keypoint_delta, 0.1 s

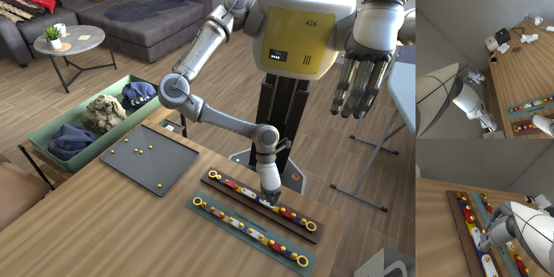R 212 796 498, 0 100 0, 11 0 -99, 1, tips 18 41 122, 18 68 123, 7 49 68, -11 47 60. L 254 281 411, 0 100 0, 37 0 93, 104, tips 9 10 133, 25 -112 135, 6 -113 135, -11 -113 131. Base. Camera 863, -1 71 71, 100 1 0

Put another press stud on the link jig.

R511504491503500494502500503t499506498i501494498m500499500r500500500 L500500500500500500500500500 B500500500
